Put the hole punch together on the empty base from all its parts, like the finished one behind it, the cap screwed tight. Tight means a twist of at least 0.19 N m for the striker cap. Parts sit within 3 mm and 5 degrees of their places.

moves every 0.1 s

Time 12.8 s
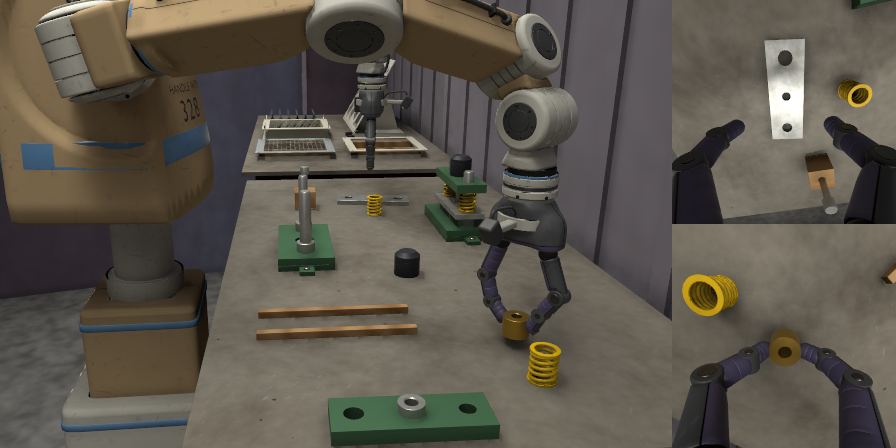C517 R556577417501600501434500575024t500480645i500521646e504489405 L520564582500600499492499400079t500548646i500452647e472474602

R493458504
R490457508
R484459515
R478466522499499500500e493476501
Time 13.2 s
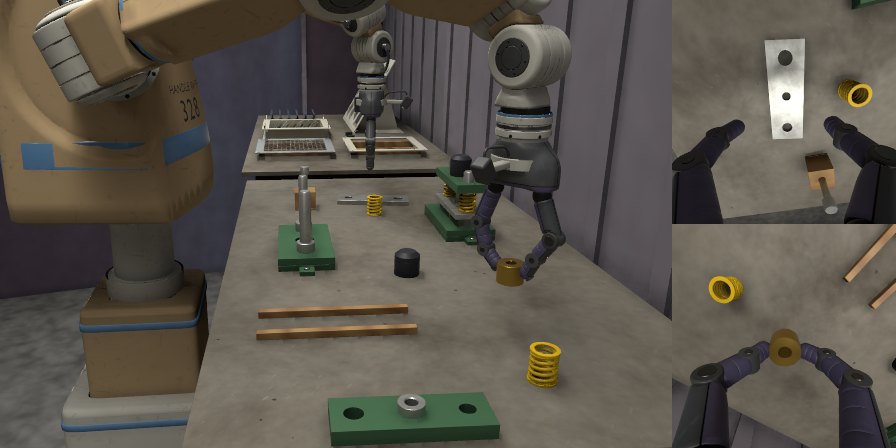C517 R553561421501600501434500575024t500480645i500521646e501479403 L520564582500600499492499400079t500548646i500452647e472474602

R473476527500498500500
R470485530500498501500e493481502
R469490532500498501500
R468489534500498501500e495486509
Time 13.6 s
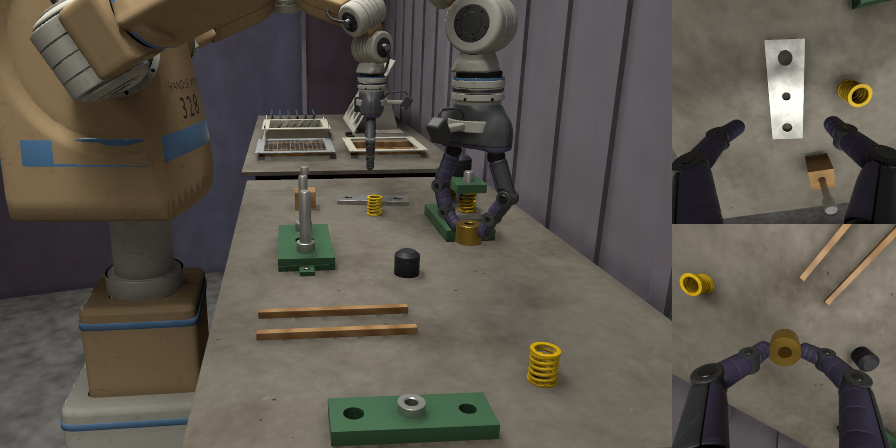C517 R542553433501600500432501573024t500480645i500521646e497470402 L520564582500600499492499400079t500548646i500452647e472473602

R468490534501498501500
R467491533501498501500e495486512
R468491534500497501500
R468490535
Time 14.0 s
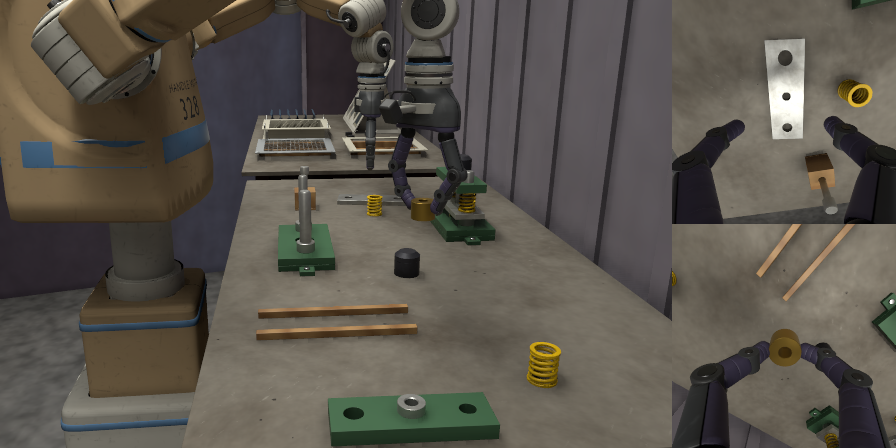C517 R529550447501600500429501571024t500480645i500521646e495465406 L520564582500600499492499400079t500548646i500452647e472474602

R469490535501498501500
R469491535501498500500
R470492534501497500500
R469492535e498492525
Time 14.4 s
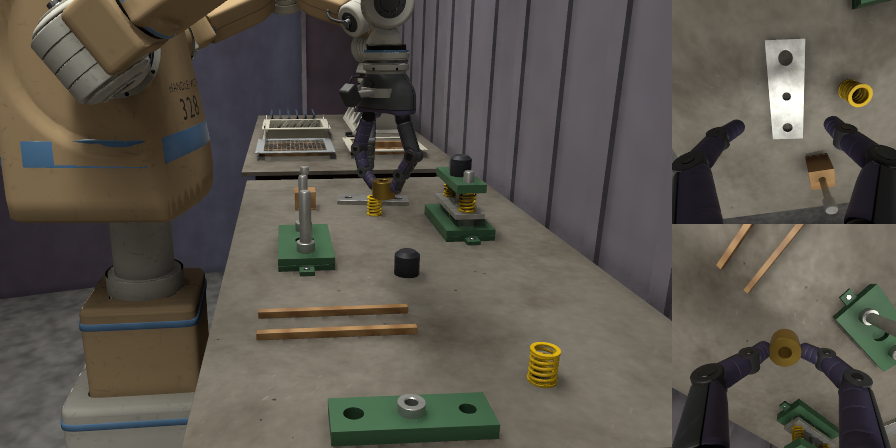C517 R517547462501600500427501569024t500480645i500521646e495462414 L520564582500600499492499400079t500548646i500452647e472474602

R470491535501498501500
R470492534500498501500
R471494534500498501500
R472495534501498500500
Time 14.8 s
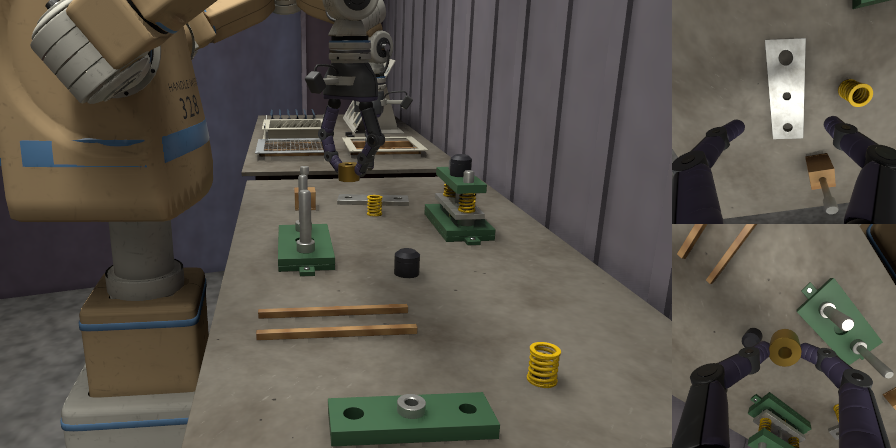C517 R505544477501600500425501567024t500480645i500521646e493459425 L520564582500600499492499400079t500548646i500452647e472474602

R471497535501498500500
R470499535
R470501534500499501500
R471505533500498501500
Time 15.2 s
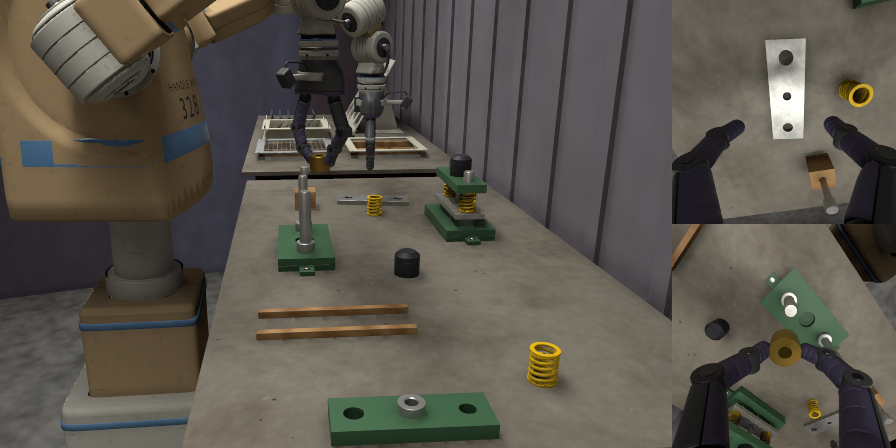C517 R494544492501600500424501565024t500480645i500521646e491459439 L520564583500600499492499400079t500548646i500452647e473474602

R478518524
R486532514e504518520
R493540505
R497543501
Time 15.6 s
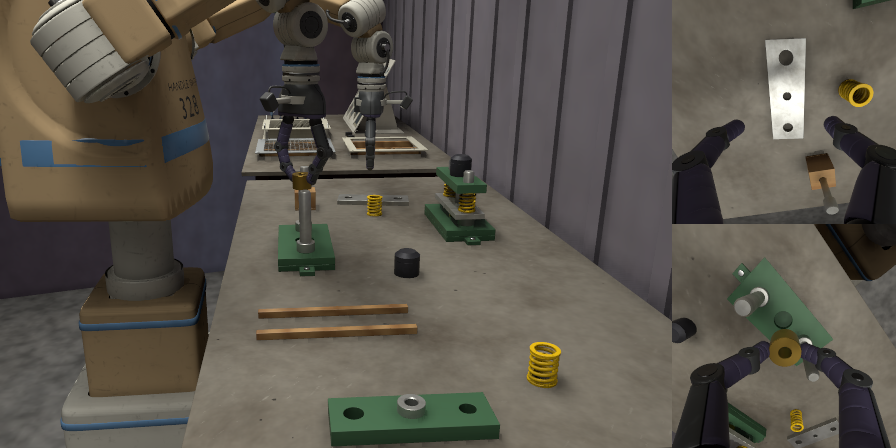C517 R488556500500600499423501564024t500480645i500521646e492466449 L520564582500600499492499400079t500548646i500452647e473474602

R499538498
R501531497501500499500
R501521498
R500512498
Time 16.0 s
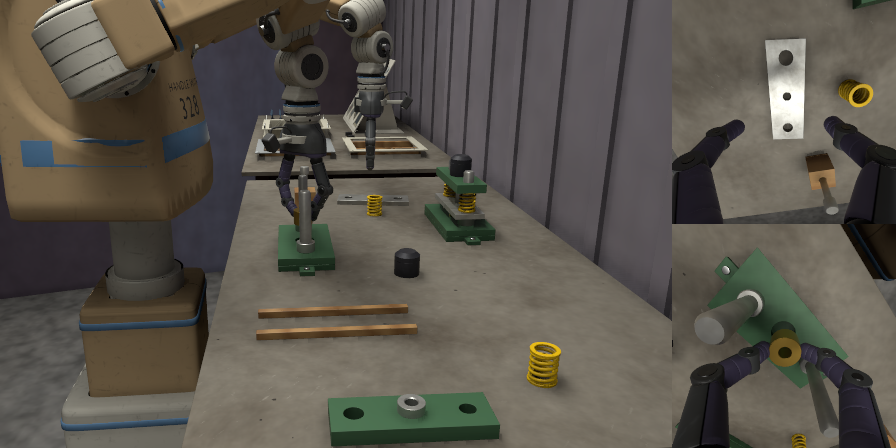C517 R488570499501600500423501564024t500480645i500521646e495475452 L520564582500600499492499400079t500548646i500452647e473474602

R499505499
hold
hold
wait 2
R500498498
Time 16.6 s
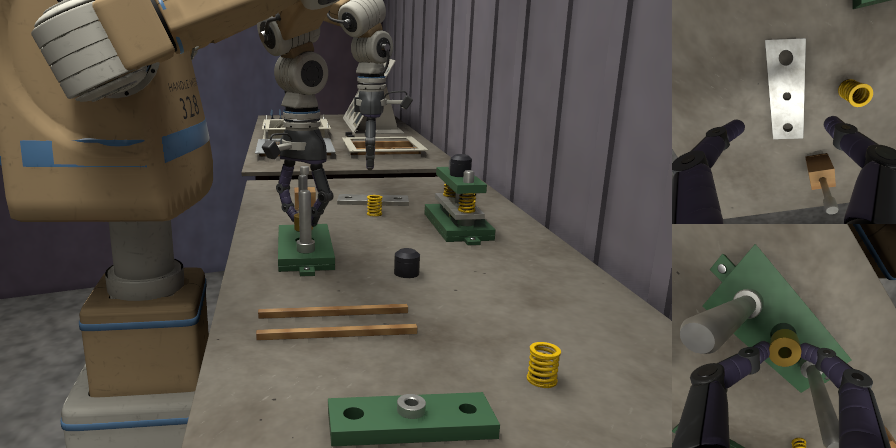C517 R488571499501600500423501564024t500480645i500521646e496476452 L520564582500600499492499400079t500548646i500452647e473474602

hold
R500498498
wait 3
R499499499
R499500500
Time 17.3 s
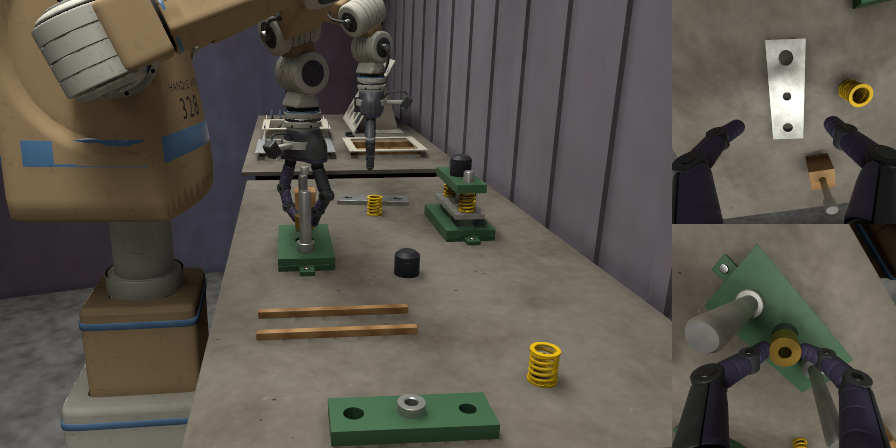C517 R489571499501600500423501564024t500480645i500521646e496476452 L520564582500600499492499400079t500548646i500452647e473474602

R500502500
R500503499
R500504499
R499505499
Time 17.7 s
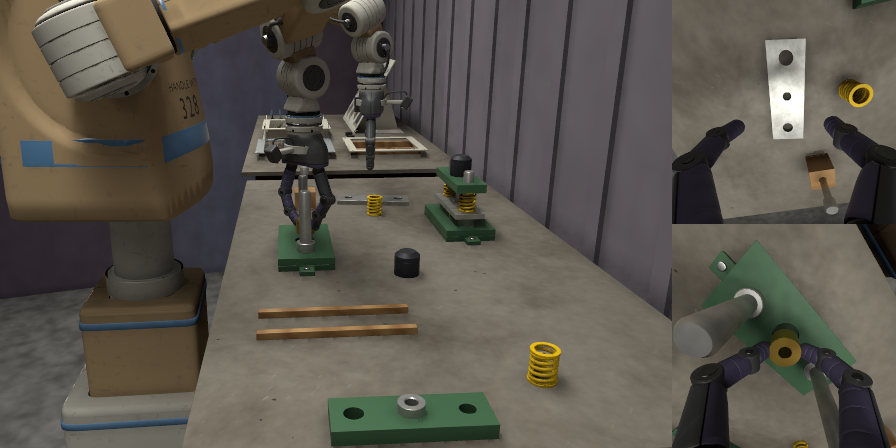C517 R489573499501600500423501564024t500480645i500521646e496477452 L520564582500600499492499400079t500548646i500452647e473474602

R499505499
R499505499
R499504499
R499504499
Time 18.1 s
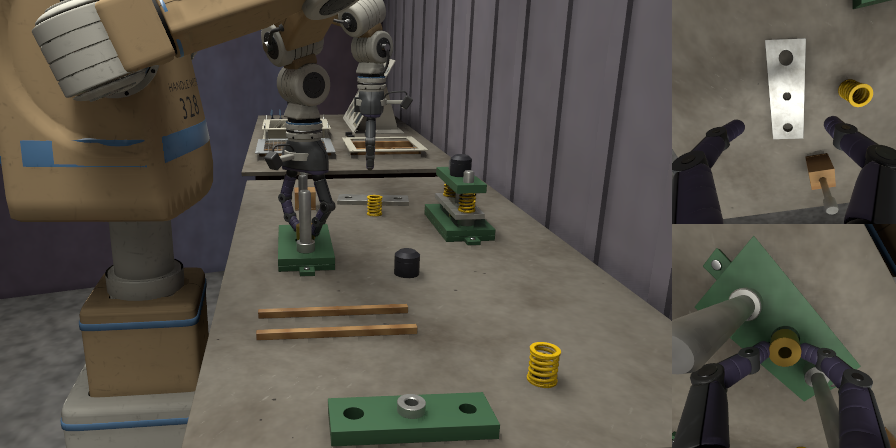C517 R489576500501600500423501564024t500480645i500521646e496479453 L520564582500600499492499400079t500548646i500452647e473474602

R499504499
R499504499
R499498499
hold
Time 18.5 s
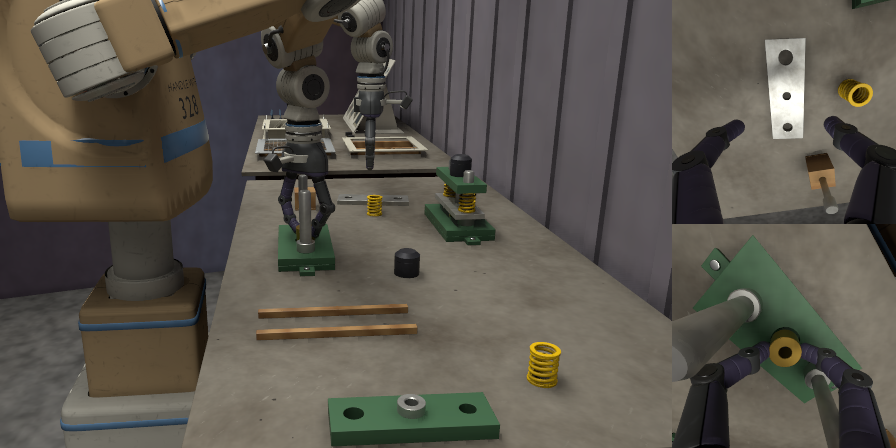C517 R489576500501600500423501564024t500480645i500521646e497480453 L520564582500600499492499400079t500548646i500452647e473474602

hold
R499499499
hold
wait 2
R498498499
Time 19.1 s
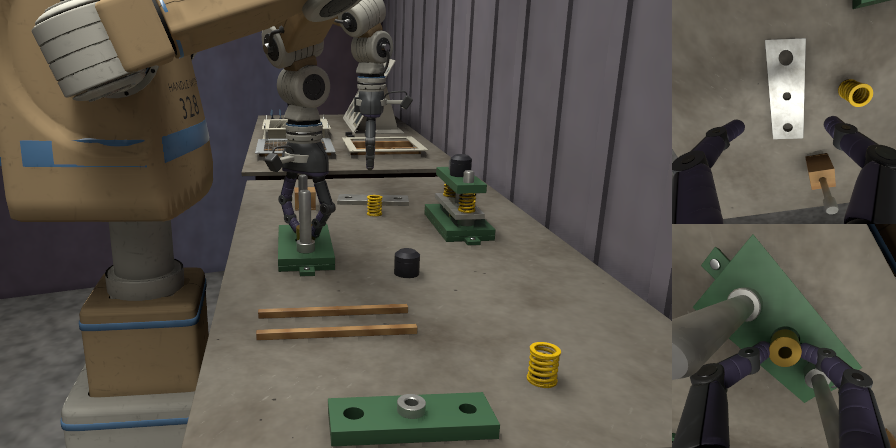C517 R489576500501600500423501564024t500480645i500521646e497480453 L520564582500600499492499400079t500548646i500452647e473474602

R497498498
hold
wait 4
R499499498
R499501498
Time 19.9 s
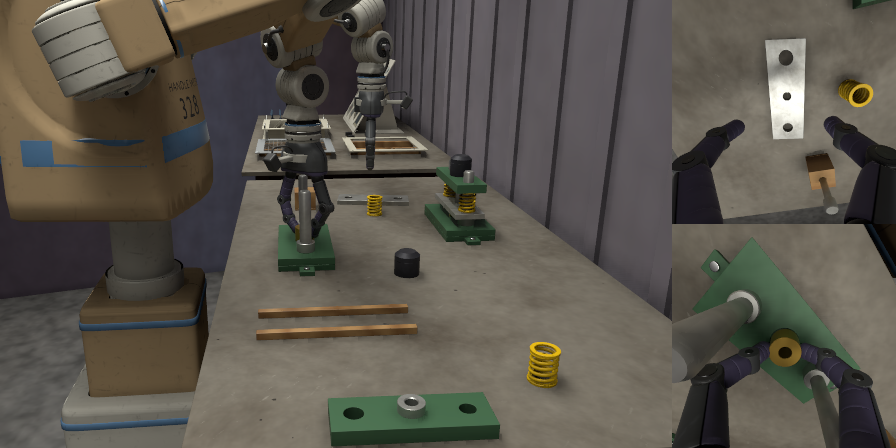C517 R488576499501600500423501564024t500480645i500521646e497480453 L520564582500600499492499400079t500548646i500452647e473474602

hold
R499501499
R499501499
R499502499
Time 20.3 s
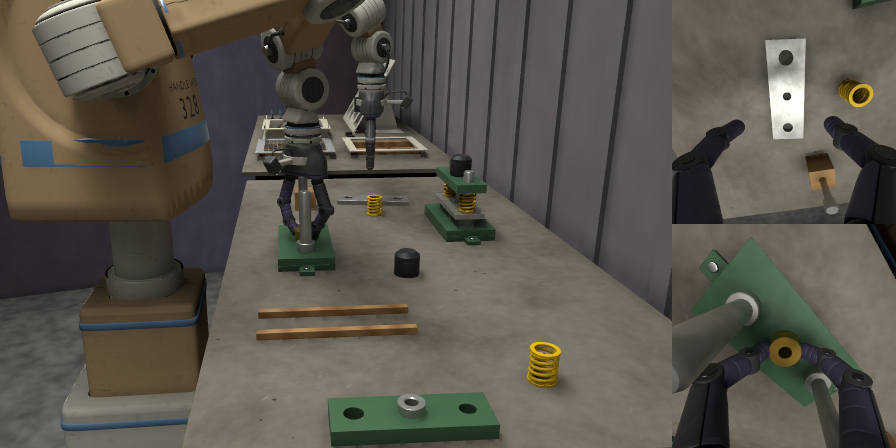C517 R488578499501600500423501564024t500480645i500521646e497481453 L520564582500600499492499400079t500548646i500452647e473474602

R499502499
R499502499
R499501499
R499498499
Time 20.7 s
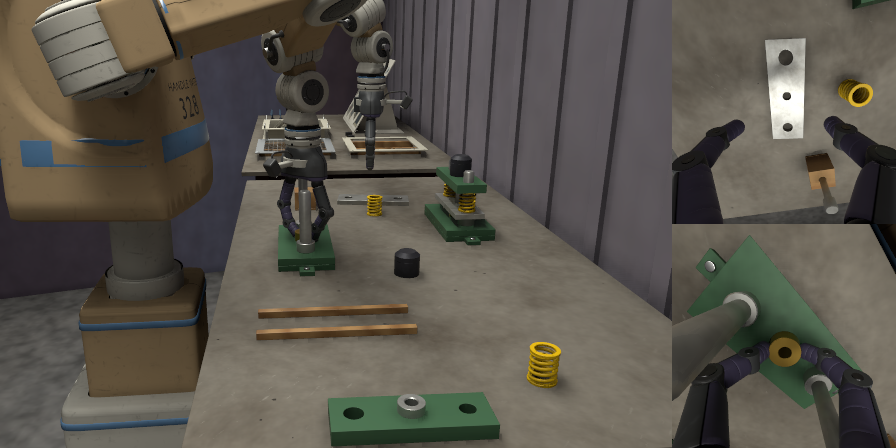C517 R488578499501600500423500564024t500480645i500521646e497481453 L520564582500600499492499400079t500548646i500452647e473474602

hold
hold
hold
hold
hold
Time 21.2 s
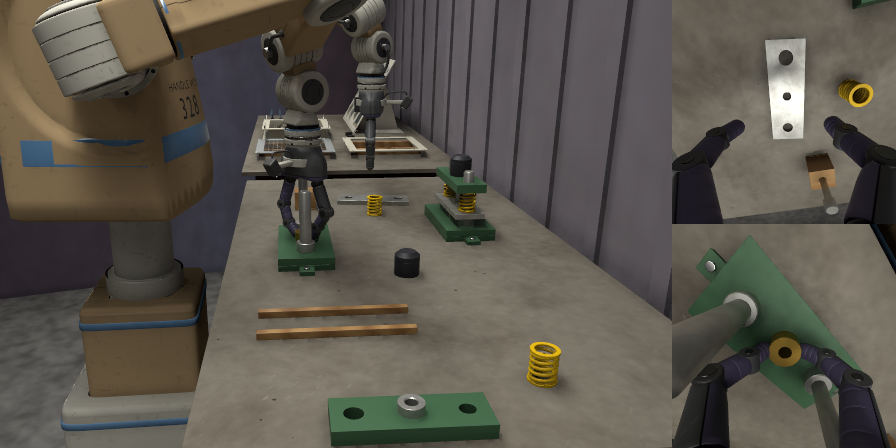C517 R488578499501600500423501564024t500480645i500521646e497481453 L520564582500600499492499400079t500548646i500452647e473474602

R499499498t500510497i500485495
Rt500499500i500499500
Rt500498500i500502500
R499499499t500496500i500504500
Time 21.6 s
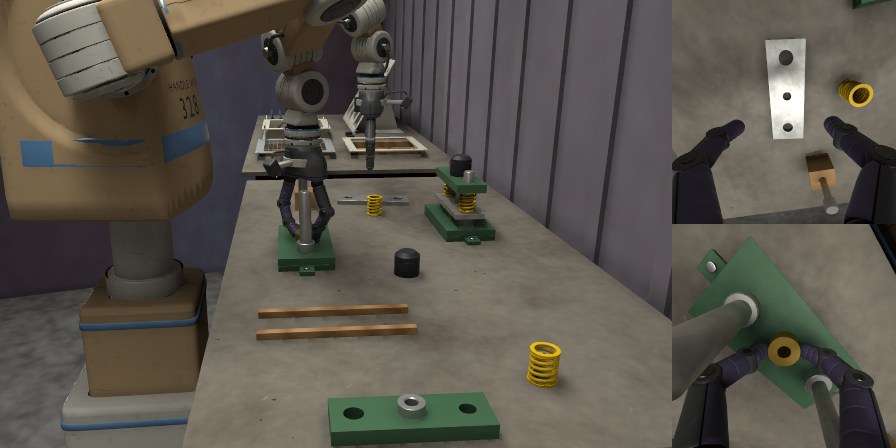C517 R488578499501600500423501564028t500477646i500522646e497481453 L520564582500600499492499400079t500548646i500452647e473474602

Rt500490500i500511500
Rt500486500i500515500
Rt500490500i500516500
Ri500513500
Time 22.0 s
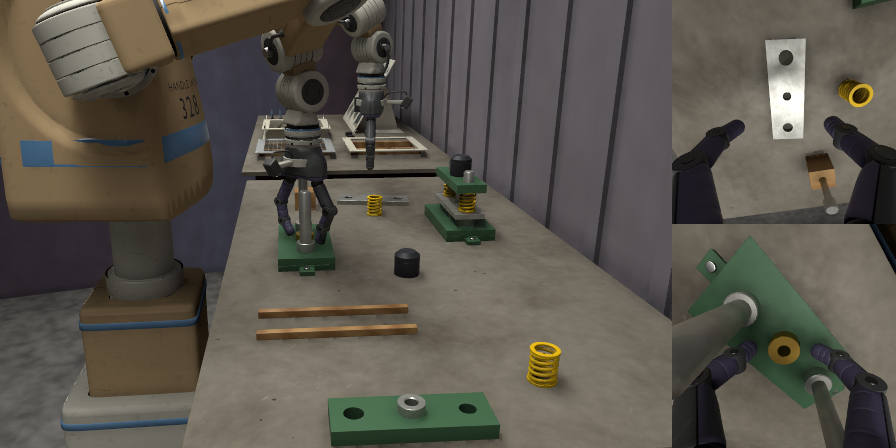C517 R488578499501600500423501564055t500465646i500537646e497481453 L520564582500600499492499400079t500548646i500452647e473474602

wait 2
Ri500501500
Ri500499501
Ri500498501
Ri500497501
Ri500496500
Ri500495500
Ri500495500 Lt500495501i500503500
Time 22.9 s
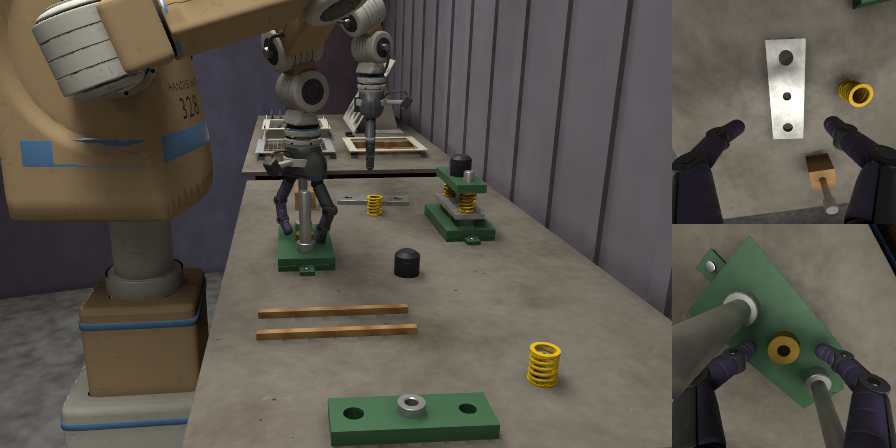C517 R488578499501600500423500564057t500464646i500539647e497481453 L520564582500600499492499400079t500548646i500452647e473474602

R499495498i500495500 Li500505500
R499489498 L499499499t500495500
R499477499 L499500499t500499500
R498466499 L499502499t500489499i500517498
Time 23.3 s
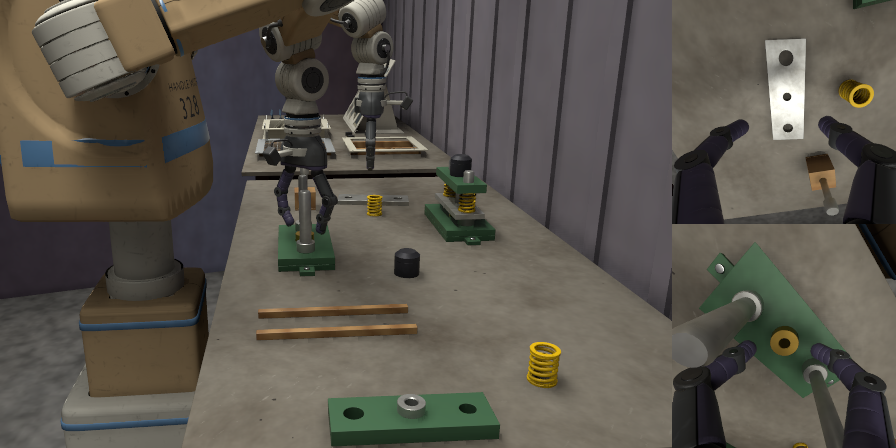C517 R488572499501600500423501564053t500464646i500535647e497478452 L520565583500600499492499400069t500543646i500457647e473474602

R498458499i500501500 L499503499t500497500i500505500
R498454499 L499503499t500502500i500498500
R499452498 L499503498
R500452497500500501500 L499503498
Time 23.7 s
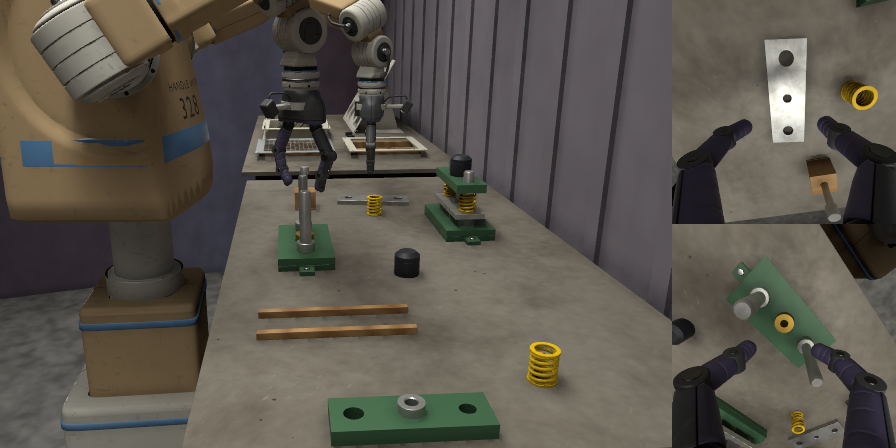C517 R488553499501600501423501564054t500464646i500535647e493467448 L520567582500600499492499400066t500542646i500459647e473475602

R508460488e492476482 L499503498t500501500
R517472477 L499504498
R524486467 L499504498
R528495462 L500504498
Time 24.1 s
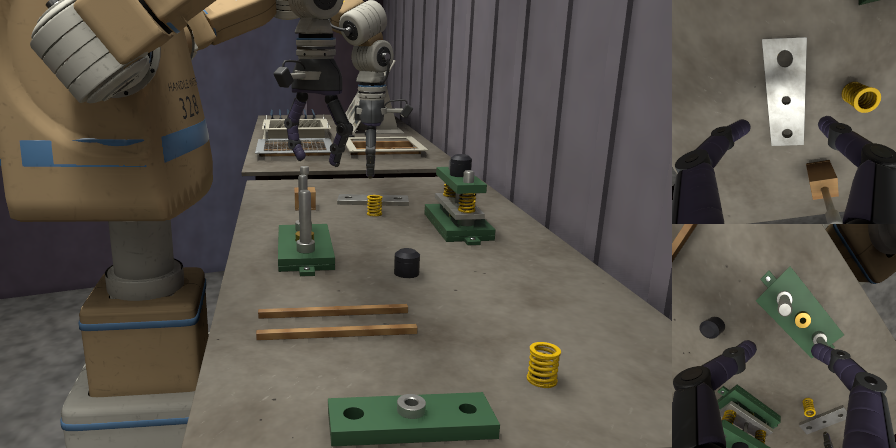C517 R496543489500600501423500564054t500464646i500535647e492460438 L521569582500600499492499400068t500543646i500458647e474476602

R529500461e505498466 L500503499e503509501
R529500461e500494468 L499503499
R527500462 L498503499
R526501461 L499503498
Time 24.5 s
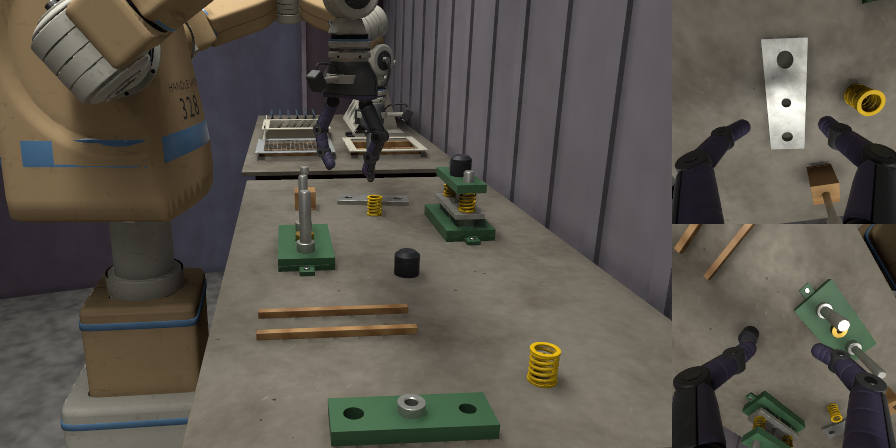C517 R508544473500600501423499564054t500464646i500535647e493458423 L521571582500600499493499400068t500543646i500458646e474478602

R525503459 L500503498
R525503459e499502472 L500503498
R525502459 L499504499
R525501460 L498504499
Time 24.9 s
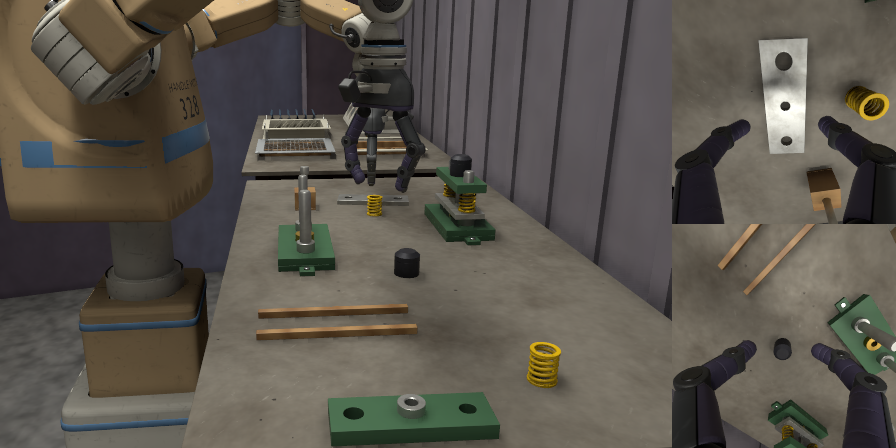C517 R518545457500600501423499564054t500464646i500535647e492459411 L521573582500600499492499400068t500543646i500458646e475480602

R526502460 L499503499
R526504460 L499503499
R525504459 L499503499
R524503459 L499504500
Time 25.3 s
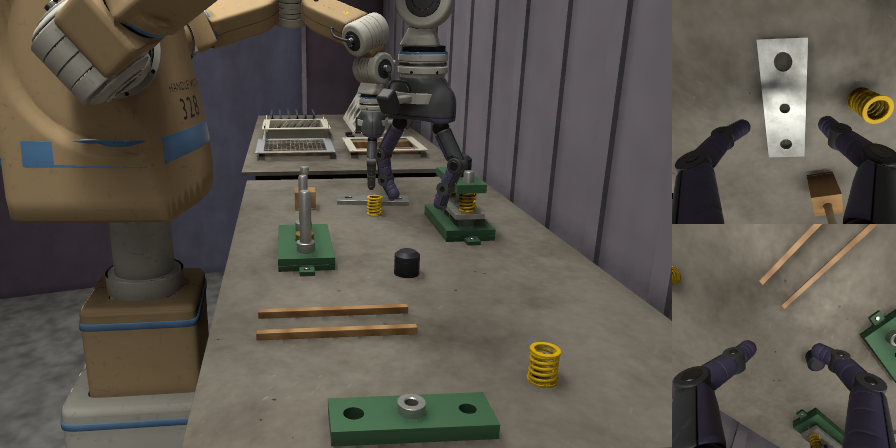C517 R529547440500600501423499564054t500464646i500535647e492462402 L521575581500600499492499400068t500543646i500458646e475481602

R525503460 L499504499
R526504462 L499504499
R526504461 L499503499
R525504459 L500503500
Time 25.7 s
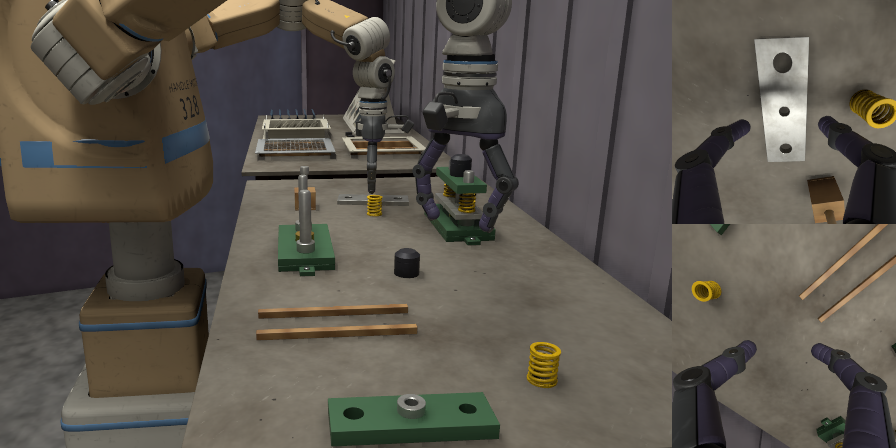C517 R540549424500600501423499564054t500464646i500535647e492465398 L521577581500600499492499400068t500543646i500458646e476482602

R524504458 L499503499
R524504460 L498503499
R525504460 L498504499
R526505460e515520513 L499504500
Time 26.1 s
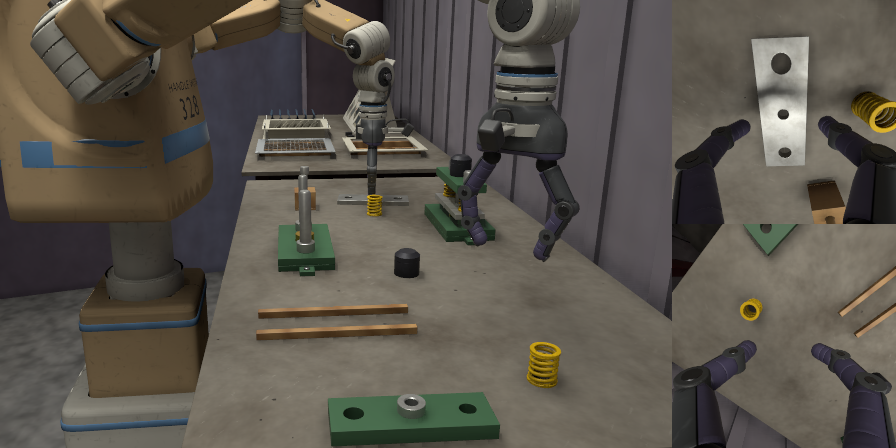C517 R550552406499600501423499564054t500464646i500535647e495469398 L521579581500600499492499400068t500543646i500458646e476483602

R522513466 L499503500
R518523471 L499503499
R511528483e514532508 L499503499
R504530494 L499502500
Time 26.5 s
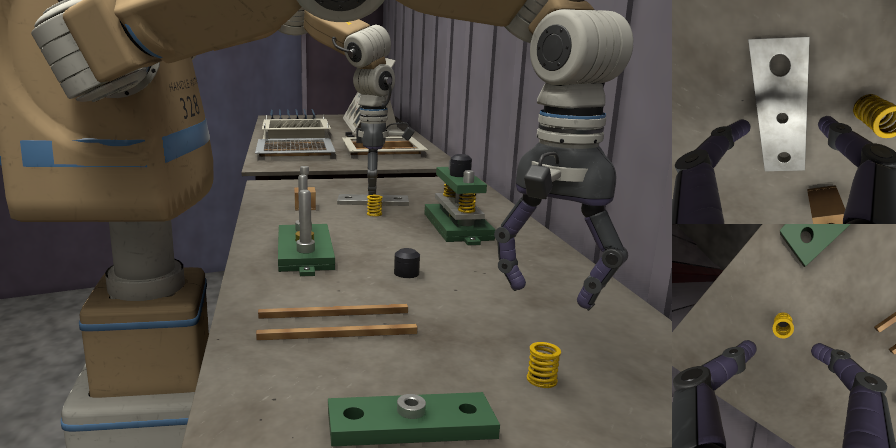C517 R557561396500600501423499564054t500464646i500535647e501480402 L522581581500600499492499400068t500543646i500458646e477484602

R499524500 L499501501
R497517502 L498501501
R497507502
R498501501
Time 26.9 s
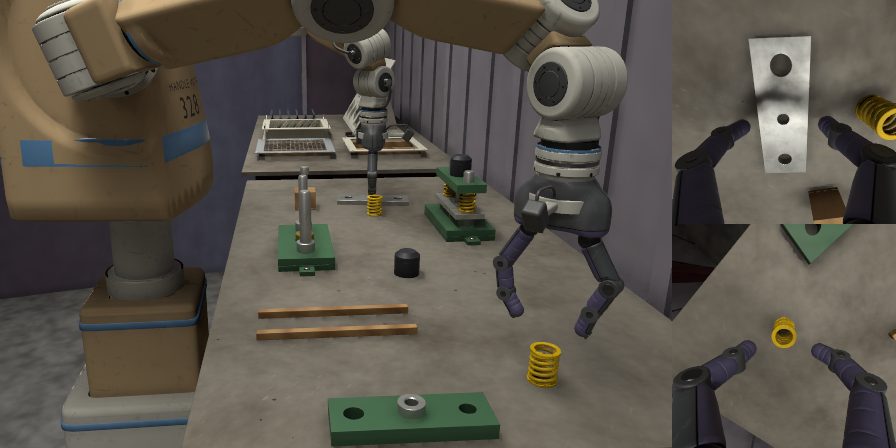C517 R557568396500600501423500564054t500464646i500535647e502485400 L521581581500600499492499400068t500543646i500458646e477485602

L499499500
hold
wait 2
R497499501
R496499502
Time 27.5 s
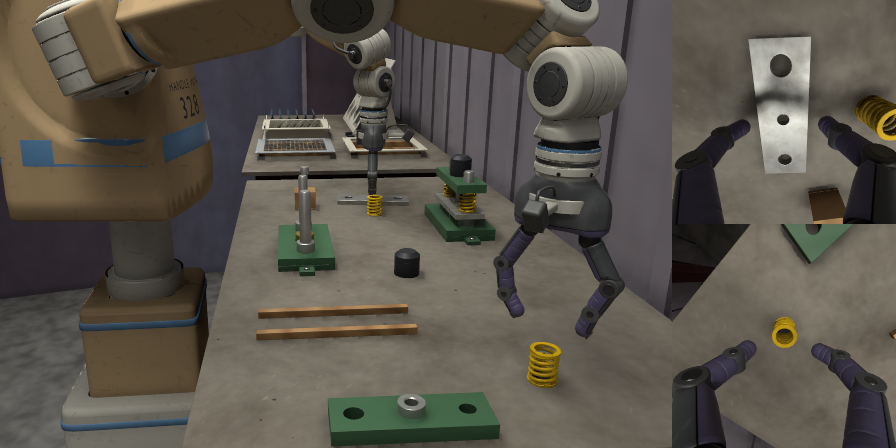C517 R557568396500600500423500564054t500464646i500535647e502485400 L522582581500600499492499400068t500543646i500458646e477485602

R495499502
hold
hold
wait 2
L499500500
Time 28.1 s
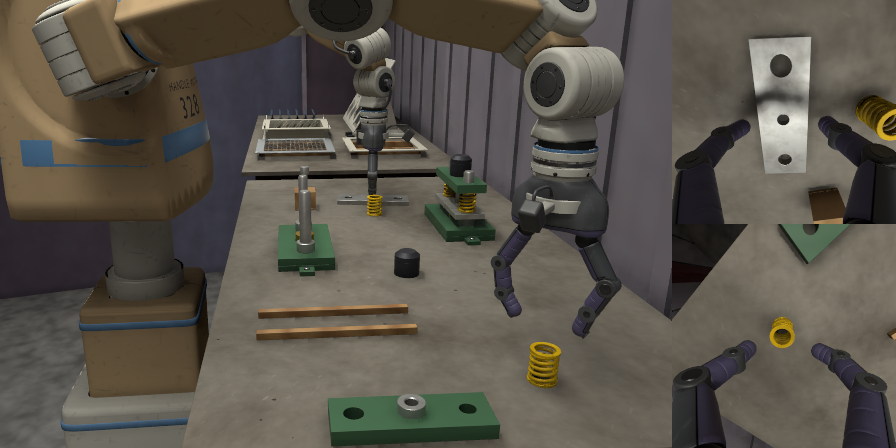C517 R557568397500600501423500564054t500464646i500535647e501484399 L522582581500600499492499400068t500543646i500458646e477485602

L498501500
L498502500
L498502500
L499503500
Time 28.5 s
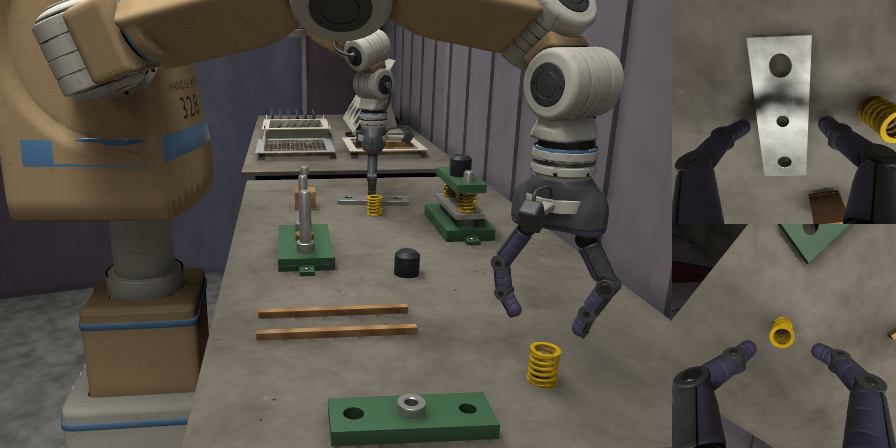C517 R557568397500600501423500564054t500464646i500535647e501484399 L521583581500600499492499400068t500543646i500458646e477486602

L499504500
L499504501
L499504501501501500500
L499503500
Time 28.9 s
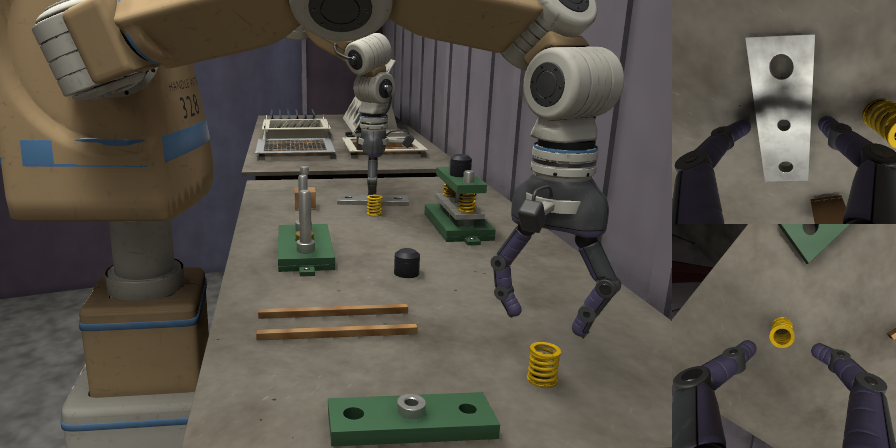C517 R557568397500600501423500564054t500464646i500535647e501484399 L522585581500600500492500400067t500542646i500458646e478487601

L499498500500500500500
hold
hold
L498499500
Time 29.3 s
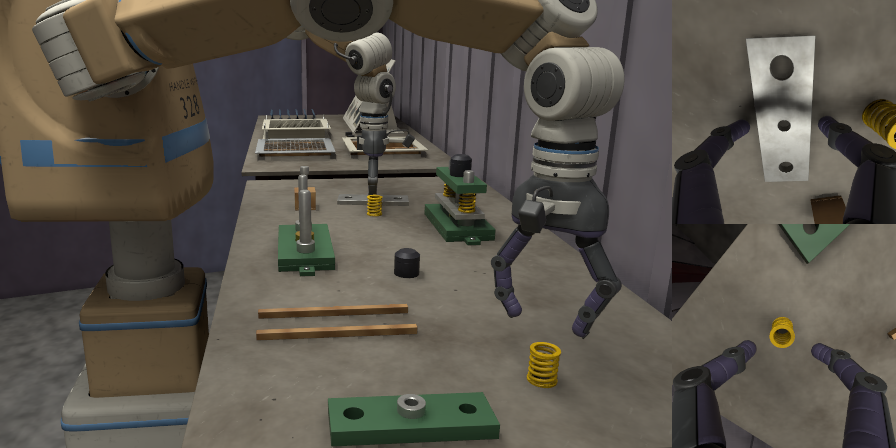C517 R557568397500600500423500564054t500464646i500535647e501484399 L522584581500600499492499400068t500543646i500458646e478487601

hold
hold
Lt500495500i500505500
hold
Lt500495500i500505500
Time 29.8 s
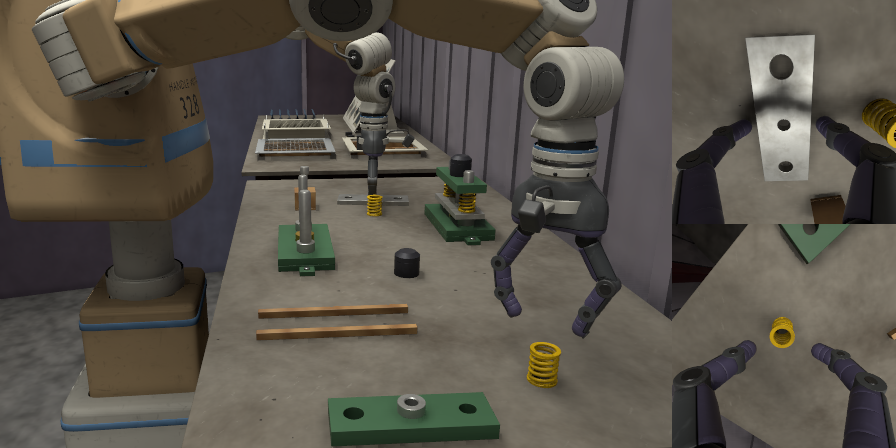C517 R557568397500600501423500564054t500464646i500535647e501484399 L522584581500600499492499400062t500539646i500461646e478487601

Lt500495500i500505500
Lt500495500i500505500
Lt500495500i500505500
Lt500495500i500505500
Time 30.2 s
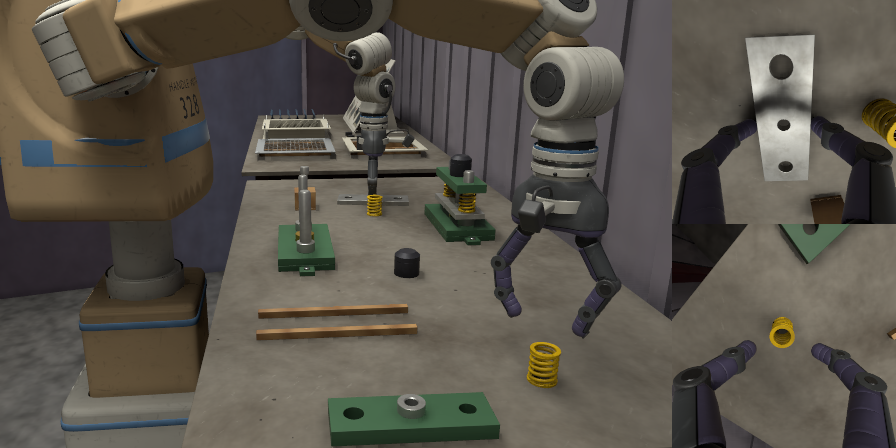C517 R557568397500600501423500564054t500464646i500535647e501484399 L522584581500600499492499400051t500534646i500466647e478487601

Lt500499500i500501500
L498500500t500488497i500518496
Lt500476492i500534488
Lt500468488i500544481
L499500500t500470489
Lt500469489i500544481
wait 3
L499499500
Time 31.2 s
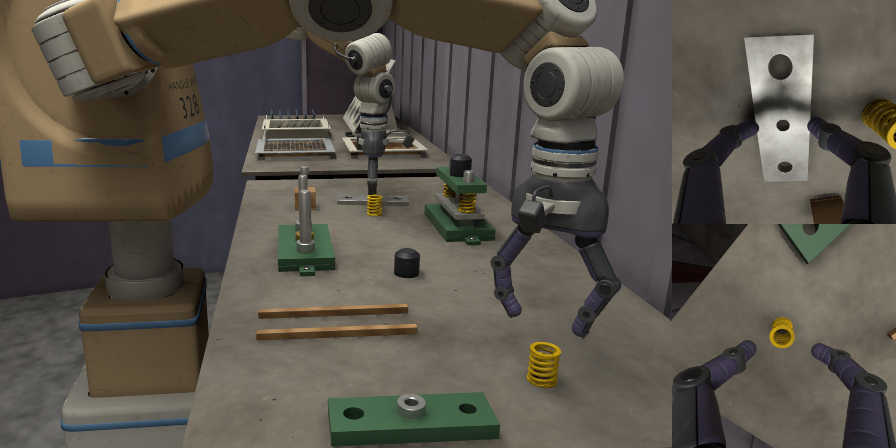C517 R557568397500600501423500564054t500464646i500535647e501484399 L522585581500600500492500400047t500531645i500468646e478487601

L499498500
L499496501e501505500
L498493501
L498490500
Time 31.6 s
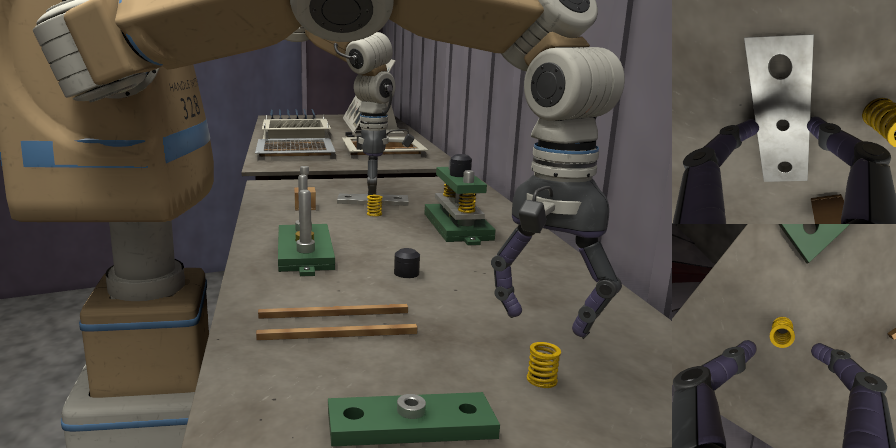C517 R557568397500600500423500564054t500464646i500535647e501484399 L521584581500600500492500400047t500531646i500467646e478488602

L499487499
L499487499
L499486500
L499487500
